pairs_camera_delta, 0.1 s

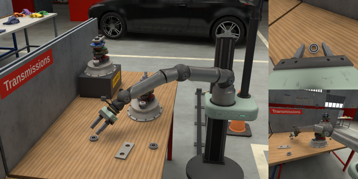R -201 207 1583, -67 73 -10, -48 -33 81, 61. Camera 863, -2 -92 -39

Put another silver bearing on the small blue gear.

position x=-3 y=+7 z=+2
